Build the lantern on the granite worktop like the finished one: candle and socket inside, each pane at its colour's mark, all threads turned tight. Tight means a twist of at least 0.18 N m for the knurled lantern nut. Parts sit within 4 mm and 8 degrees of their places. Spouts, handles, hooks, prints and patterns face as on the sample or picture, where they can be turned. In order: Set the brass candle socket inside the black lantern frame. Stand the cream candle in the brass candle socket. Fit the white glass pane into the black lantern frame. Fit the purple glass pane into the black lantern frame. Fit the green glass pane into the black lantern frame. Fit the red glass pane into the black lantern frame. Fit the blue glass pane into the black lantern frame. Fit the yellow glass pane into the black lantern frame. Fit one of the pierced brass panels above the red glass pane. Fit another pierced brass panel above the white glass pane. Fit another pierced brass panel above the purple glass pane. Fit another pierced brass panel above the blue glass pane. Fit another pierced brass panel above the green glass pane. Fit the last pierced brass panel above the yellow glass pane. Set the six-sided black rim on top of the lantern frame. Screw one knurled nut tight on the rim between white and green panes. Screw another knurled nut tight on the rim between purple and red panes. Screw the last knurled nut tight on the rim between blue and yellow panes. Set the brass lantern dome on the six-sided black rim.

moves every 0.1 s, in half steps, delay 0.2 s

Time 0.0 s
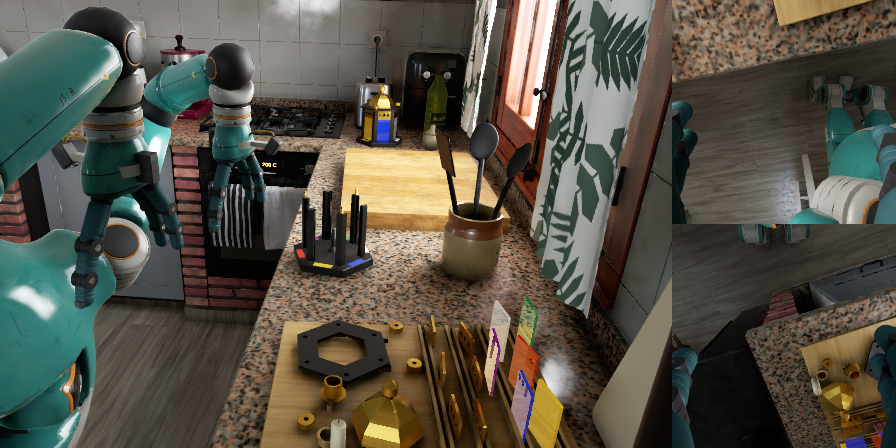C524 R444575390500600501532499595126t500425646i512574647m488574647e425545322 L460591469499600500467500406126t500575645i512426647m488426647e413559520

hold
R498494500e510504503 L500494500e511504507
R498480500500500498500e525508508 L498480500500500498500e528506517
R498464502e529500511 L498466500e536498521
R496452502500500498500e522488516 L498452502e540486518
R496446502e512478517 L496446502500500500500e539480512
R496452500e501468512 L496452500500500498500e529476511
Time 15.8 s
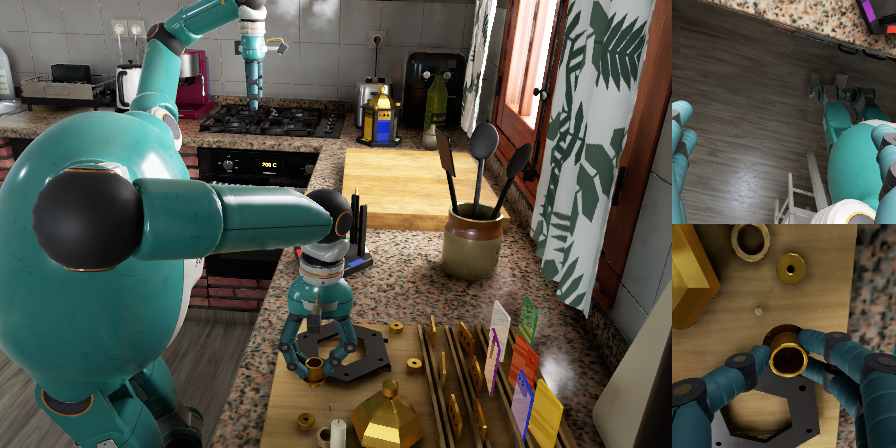C524 R498627416497600500400497503018t500483645i512518646m488518647e447551363 L453566586500600500511500401126t500575645i512426647m488426647e393538620

R505456610500494500500e569458566
R504458608500494500500e565462570
R507458610502494500500e562466576
R507458610502492500500e556466581
R506458608502492502500e548470584
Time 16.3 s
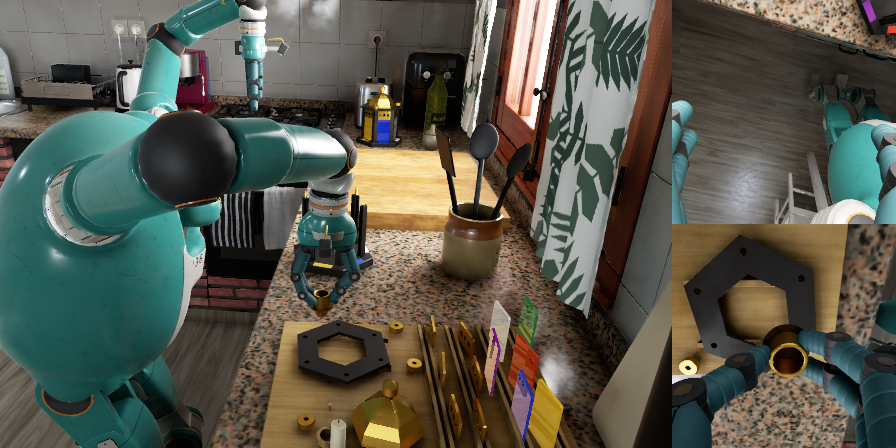C524 R499615446498600499400498497018t500483645i512518646m488518647e466542379 L453566586500600500511500401126t500575645i512426647m488426647e393537620

R507456610502492500500
R507456610500492500500
R506458608500492500500
R507458610502492500500
R507460610502492500500e516480599
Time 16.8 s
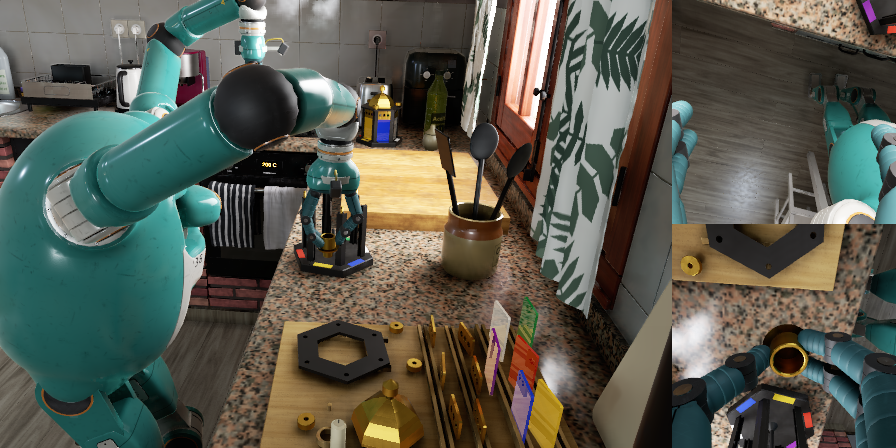C524 R501603476497600499401497490018t500483645i512518646m488518647e479534404 L453566586499600500511500401126t500575645i512426647m488426647e393538620

R507466610500492500500
R507472612500494498500
R507482616502494498500
R505492616502494500500
R505514612502494500500
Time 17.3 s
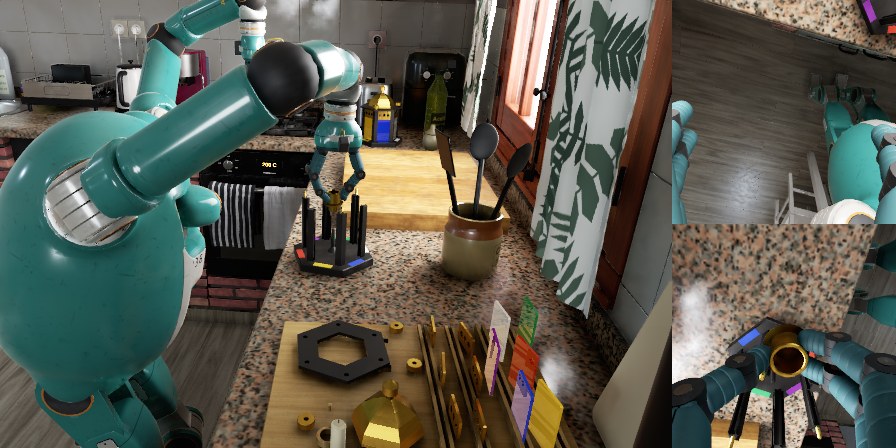C524 R503594507497600499402497483018t500483645i512518646m488518647e484530432 L453566586499600500511500401126t500575645i512426647m488426647e393538620

R506540600
R505570574502496498500
R504590546
R502582522
R501560508
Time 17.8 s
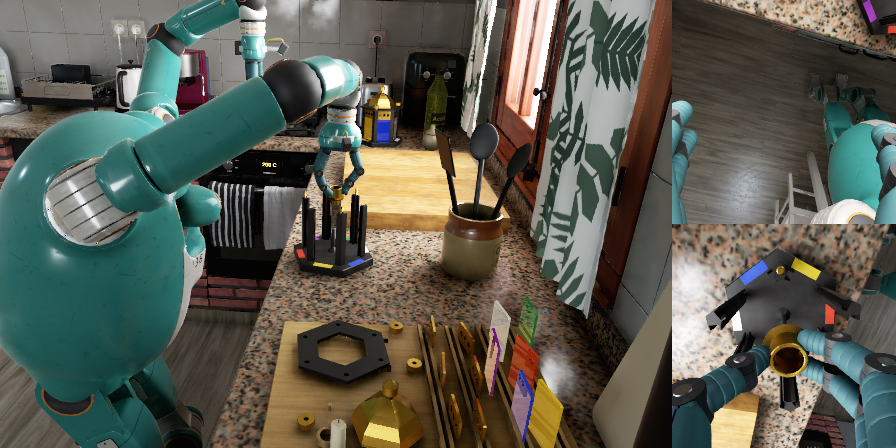C524 R504605533498600499402497478018t500483645i512518646m488518647e485539460 L453566586499600500511500401126t500575645i512426647m488426647e393538620

R500530502500500500500
hold
hold
hold
hold
R498506498500500502500
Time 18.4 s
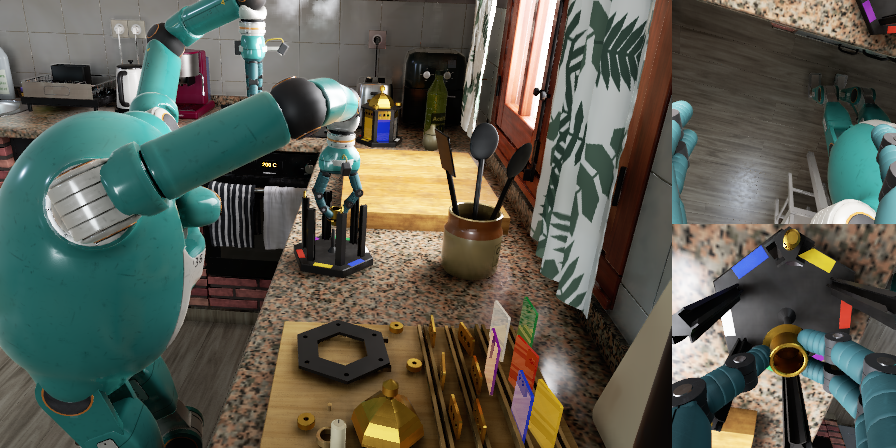C524 R505616535498600499402497478018t500483645i512518646m488518647e487546464 L453566586500600500511500401126t500575645i512426647m488426647e393538620

R496514496498500504500
R498518498498500504500
R498520500
R500522500
R500522500
R500512500
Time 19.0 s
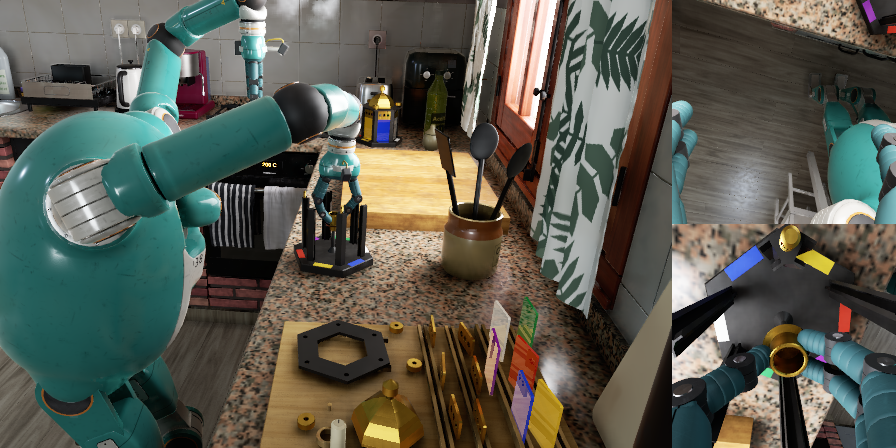C524 R504619534495600499403495478018t500483645i512518646m488518647e487548464 L453566586499600500511500401126t500575645i512426647m488426647e393538620

Rt500515494i500487495m500487495
hold
hold
Rt500508497i500494498m500494498
Rt500501500i500500501m500500501
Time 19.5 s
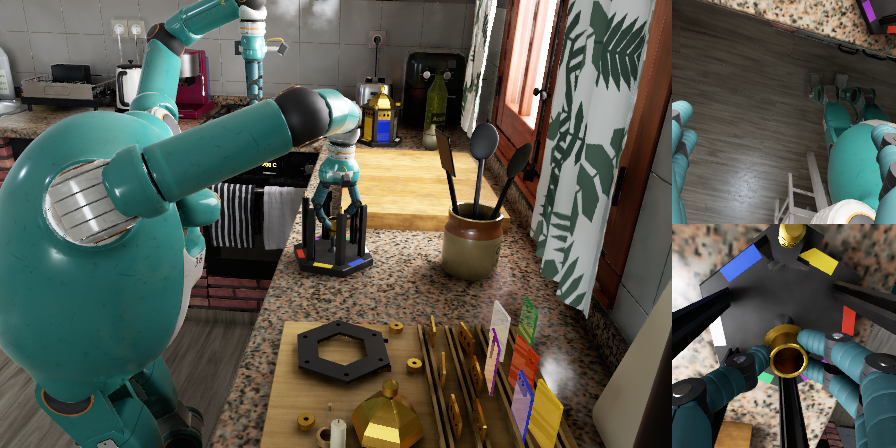C524 R504622534495600499403495478018t500483645i512518646m488518646e488549464 L453566586499600500511500401126t500575645i512426647m488426647e393538620

R500500500t500499500i500502500m500502500
Rt500497500i500503500m500503500
R500498498t500496500i500504500m500504500
R500494498t500492500i500507500m500507500
R500476500t500493500
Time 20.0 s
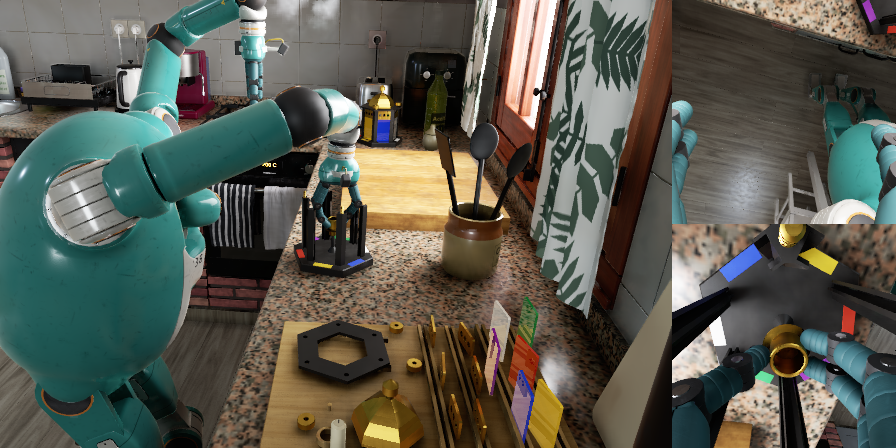C524 R504622534495600499403495478023t500481645i512520647m488521647e488549464 L453566586499600500511500401126t500575645i512426647m488426647e393538620

R502456498i500504500m500504500
R502426484m500501500e488456481
R501406464t500499500
R501418430
R502450399
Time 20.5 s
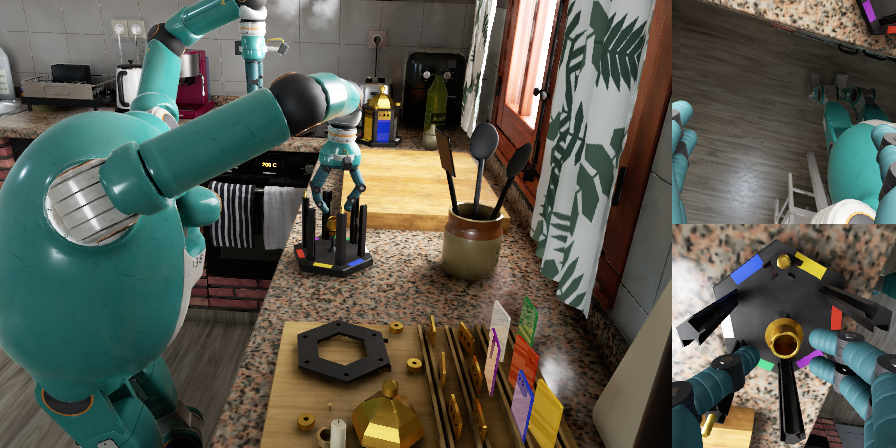C524 R504609532496600499403495478036t500473645i512526647m488527647e486544462 L453566586499600500511500401126t500575645i512426647m488426647e393538620

R503482381
R502508377500500500500
R502522377
R502522377e487496385
R502522377
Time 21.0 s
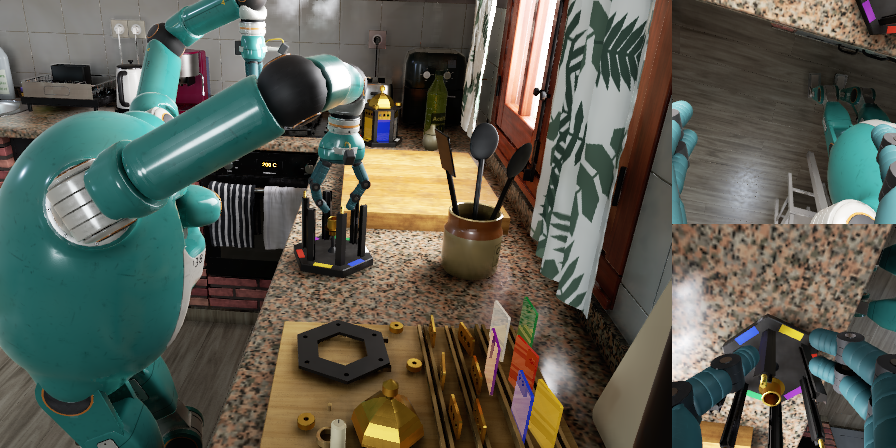C524 R504602503496600499403496478037t500473645i512526647m488527647e487534435 L453566586499600499511500401126t500575645i512426647m488426647e393538620

R500522377
R500524377
R502522377
R502522377
R502522377500500498500e443518405
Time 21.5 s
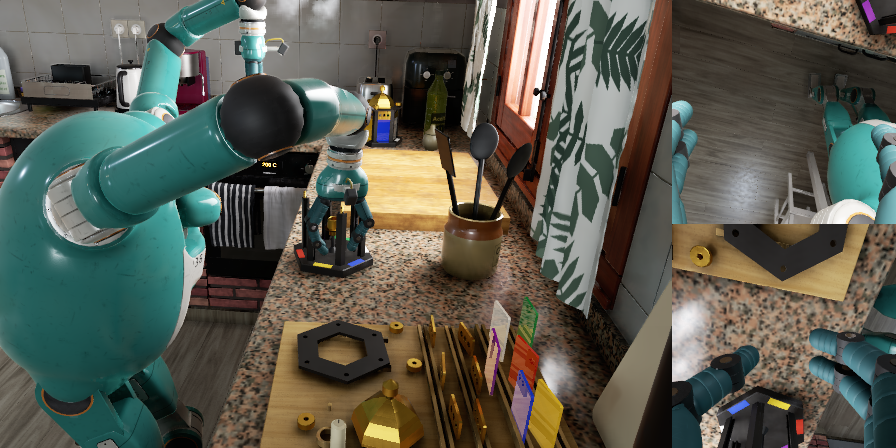C524 R505608469496600499403496478037t500473645i512526647m488527647e481536403 L453566586500600499511500401126t500575645i512426647m488426647e393538620

R502524377
R502522377
R502524375
R502522377
R502522377
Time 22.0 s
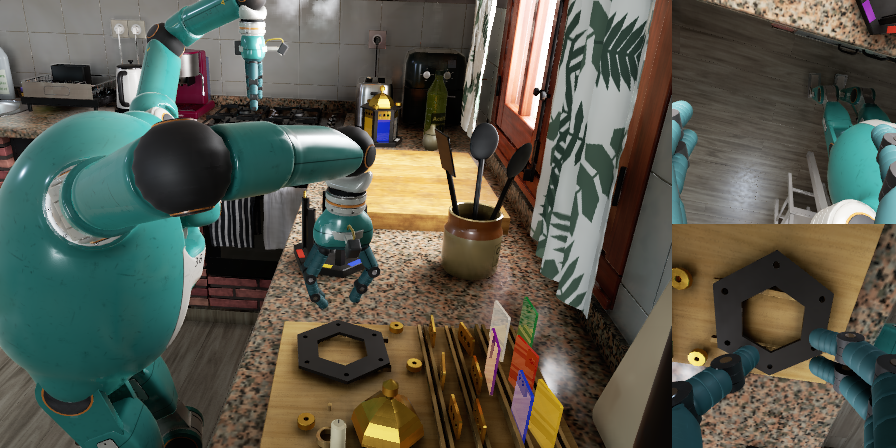C524 R505614435497600500403497478037t500473645i512526647m488527647e465543377 L453566586500600499511500401126t500575645i512426647m488426647e393538620

R502522377
R502522377498500498500
R503520383
R503518401
R501514426
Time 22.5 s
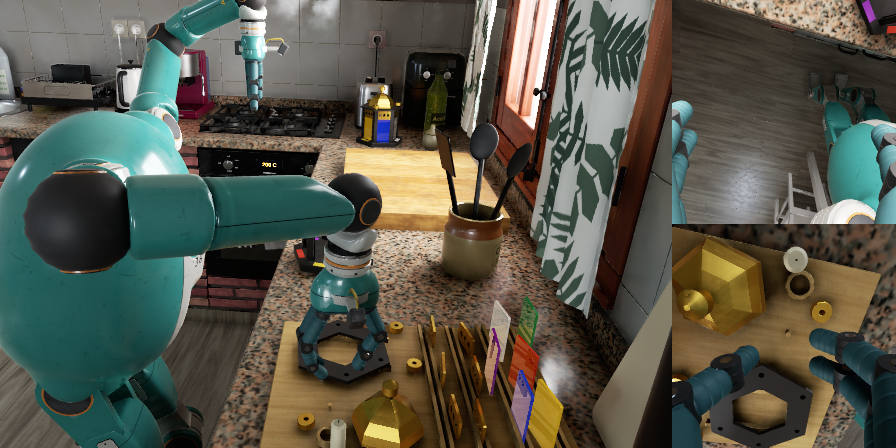C524 R505620401497600500402497478037t500473645i512526647m488527647e446552363 L453566586500600500511500401126t500575645i512426647m488426647e393538620

R500506460
R501502488
hold
hold
R502520502t500504500i500496500m500495500
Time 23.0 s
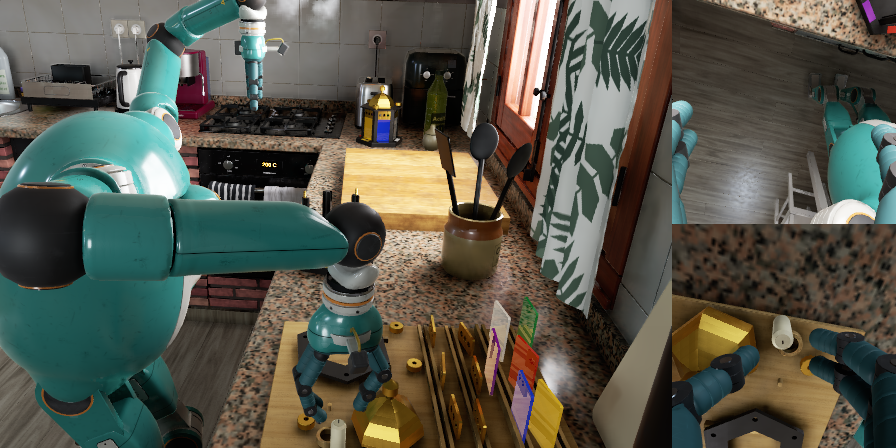C524 R505623387497600499402497478037t500473645i512526647m488527647e438554359 L453566586499600500511500401126t500575645i512426647m488426647e393538620

R502540502500498500500t500505500i500495500
R500546502i500495500m500495500
R500536500t500505500i500495500m500495500
R500520500t500505500i500495500m500495500
Ri500495500m500495500
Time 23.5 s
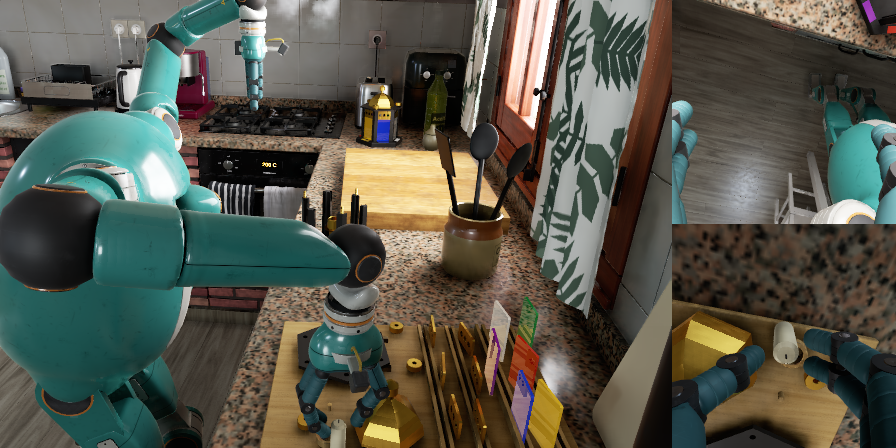C524 R506630388497600499403497477028t500477645i512522647m488522647e440555360 L453566586499600500511500401126t500575645i512426647m488426647e393538620

Rt500505500i500495500m500495500
Rt500504500i500495500m500495500
Rt500504500i500495500m500495500
Rt500505500i500495500m500494500
Rt500499500i500494500m500499500
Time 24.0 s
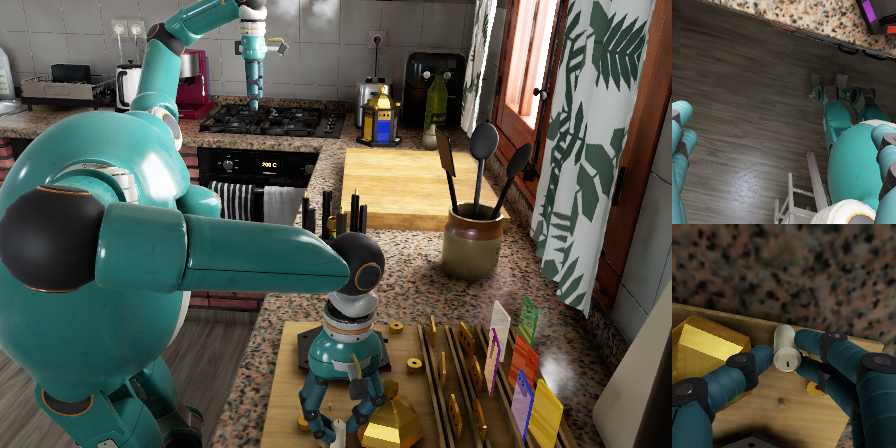C524 R506632388497600499403497477014t500484645i512515647m488515647e441555360 L453566586499600500511500401126t500575645i512426647m488426647e393538620

Rt500506498i500495498m500495498
Rt500517492i500488494m500487494
Rt500527486i500482491m500480491
Rt500521489i500486493m500485493
Rt500520490i500485493m500484493
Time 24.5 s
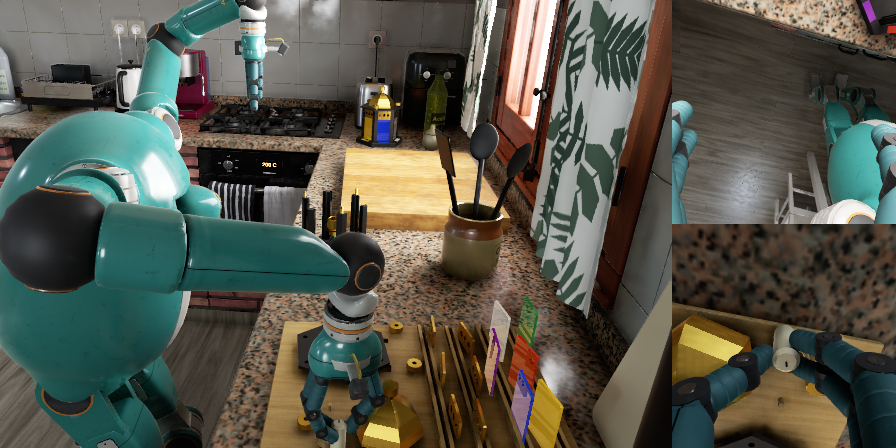C524 R506632388497600499403497477010t500486645i512512646m488512647e441555360 L453566586499600500511500401126t500575645i512426647m488426647e393538620

Rt500519491
Ri500484493
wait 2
R500480504
R500460516
R499454554
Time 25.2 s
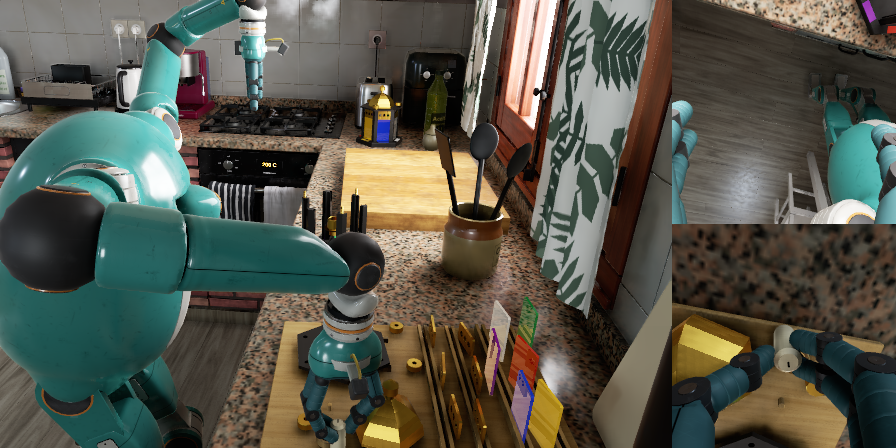C524 R506632388497600499403497477009t500487645i512512646m488512646e441555360 L453566586499600500511500401126t500575645i512426647m488426647e393538620

R499456595e534480519
R499460617e551472529
R500462621e558470537
R496466621
R498462621
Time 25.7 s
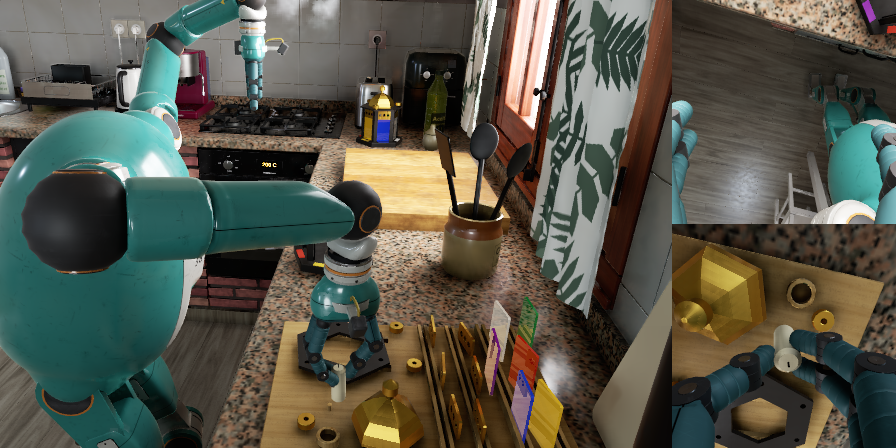C524 R506620406498600499403497477009t500487645i512512646m488512646e447551363 L453566586500600500511500401126t500575645i512426647m488426647e393537619

R498460621
R498462623t500520490i500483493m500483493
R498464623e564462578
R500464621e556462585
R500462621m500483492e551466588
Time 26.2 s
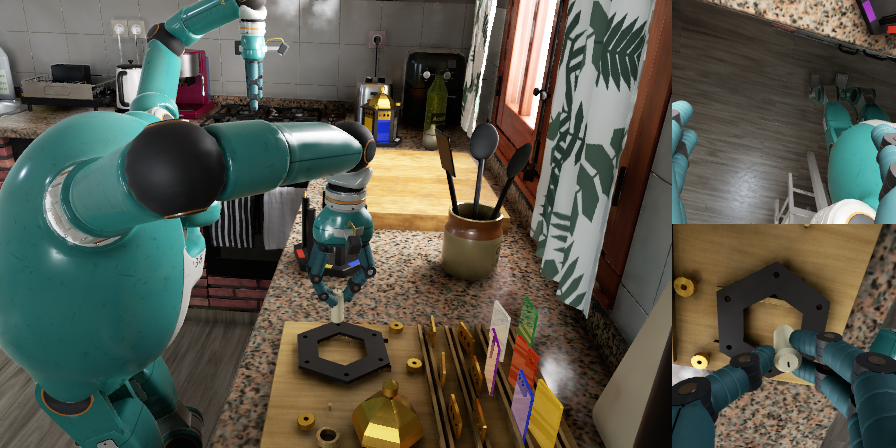C524 R505610439497600498403497477009t500487645i512512646m488512646e465543378 L453566586499600500511500401126t500575645i512426647m488426647e393538620

R498464621e545468596
R498462623
R498462623
R498466621
R498468621
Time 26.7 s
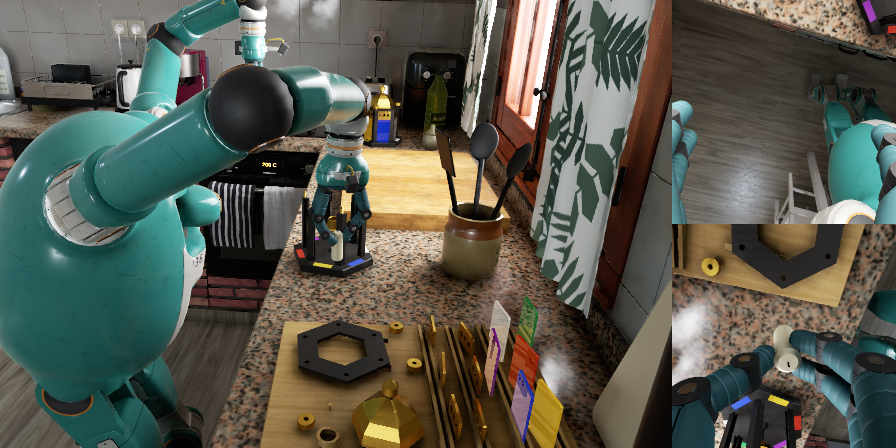C524 R505600473497600498403497477009t500487645i512512646m488512646e479533404 L453566586499600500511500401126t500575645i512426647m488426647e393537620

R500472623t500521489i500483492m500482492
R498478625
R498490625t500522489i500482492e496500625
R498502625t500525486i500480490m500479490e492514623
R499530613t500527485i500478489m500478489e493530611
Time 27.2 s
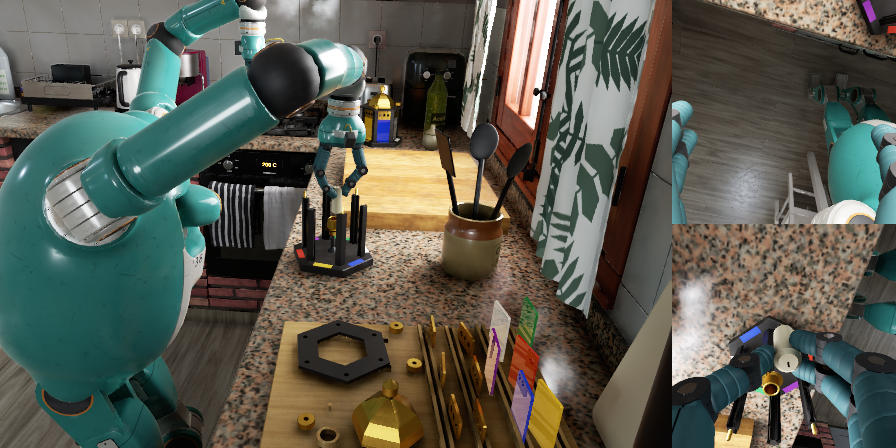C524 R504592507497600498403497477009t500487645i512512646m488512646e485531436 L453566586499600500511500401126t500575645i512426647m488426647e393537620

R499556591e496542589
R499568554e503540554
R500562524
R501534506
R500510500
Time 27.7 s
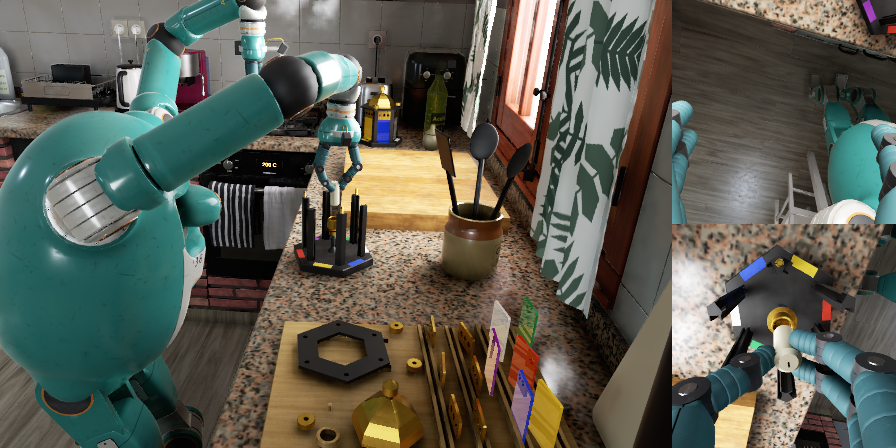C524 R504602534497600498403496477008t500487645i512512646m488512646e483539463 L453566586499600500511500401126t500575645i512426647m488426647e393537620

hold
hold
R500508500500502504500
R500516500501502506500
R500520500500500504500
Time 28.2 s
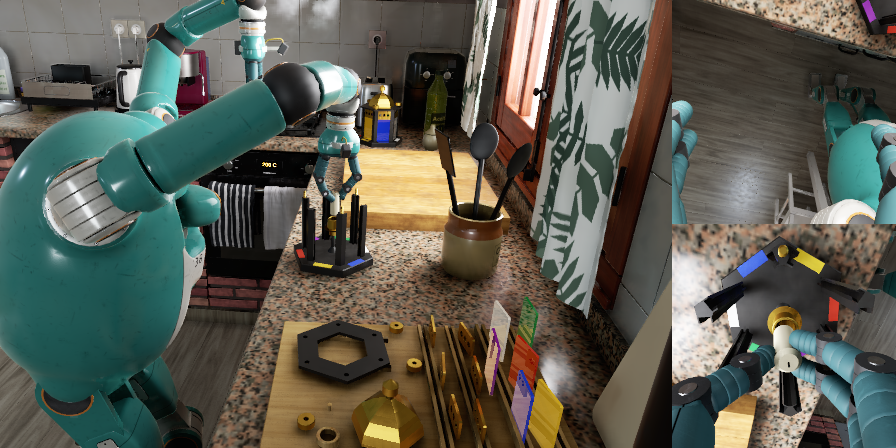C524 R504606534497600499403497477008t500487645i512512646m488512646e484541463 L453566586500600500511500401126t500575645i512426647m488426647e393538620

R500522500
R500528500
R500534500
R500534500
R500530500
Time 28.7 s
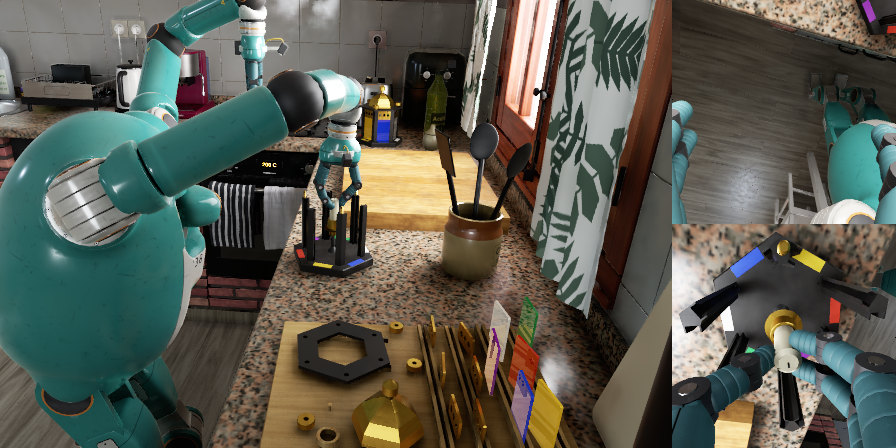C524 R504611534495600500403495478008t500487644i512512646m488512646e486544464 L453566586500600500511500401126t500575645i512426647m488426647e393538620

R500520500
hold
hold
hold
R500508498t500514494i500489496m500488496
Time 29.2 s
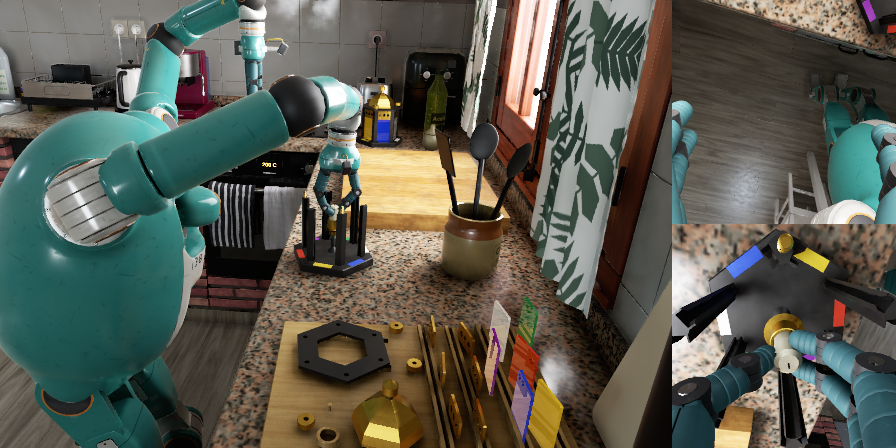C524 R504615535495600500403495478008t500487644i512512646m488512646e486545464 L453566586499600500511500401126t500575645i512426647m488426647e393538620

R500504498t500499500i500499500m500499500
R500502500t500499500i500501500m500501500
R500502500t500498500i500502500m500503500
R500500500t500497500i500504500m500504500
Rt500492500i500509500m500509500
R500498500t500491500i500511500m500511500
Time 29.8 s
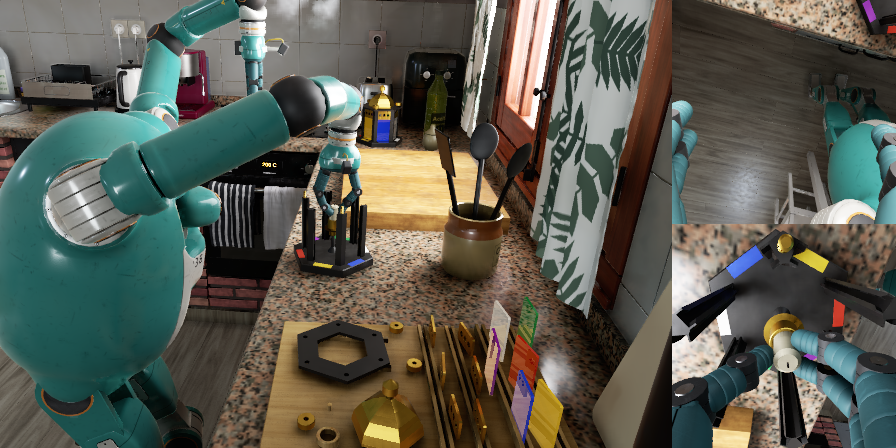C524 R504614534494600499403494478012t500484645i512514646m488514646e486545464 L453566586499600500511500401126t500575645i512426647m488426647e393538620

R500496500t500494501i500511500m500511500
R500484498
R499468494i500501500m500501500
R502440478i500498500m500498500
R505422451m500497500
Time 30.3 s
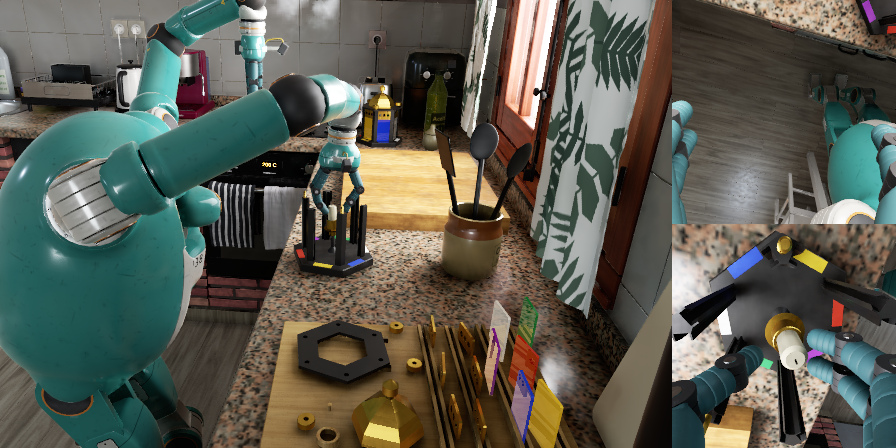C524 R504613534494600499403494478033t500476645i512526646m488526647e486544464 L453566586500600500511500401126t500575645i512426647m488426647e393538620

R506442417
R508476391
R510498378
R510504376500500500500
R510508378e491490386
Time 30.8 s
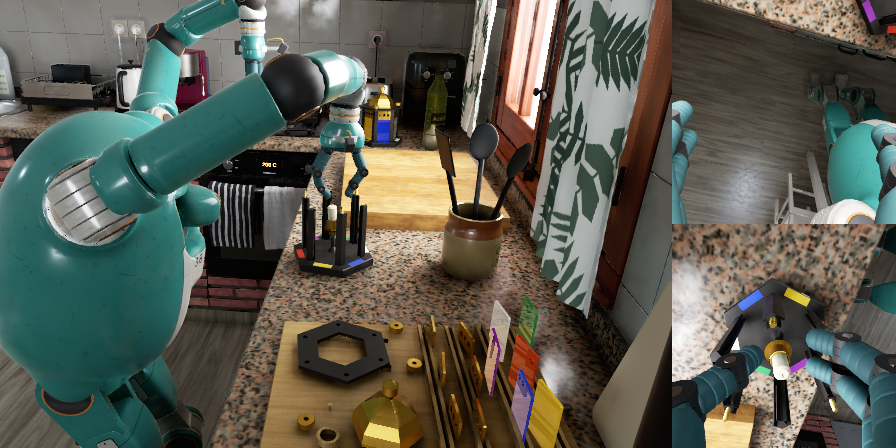C524 R505599517495600500403495478031t500476646i512524646m488524646e486535446 L453566586500600499511500401126t500575645i512426647m488426647e393538620

R510508378
R508508379498500500500
R508508379498500498500
R510508378
R510508376e458514402
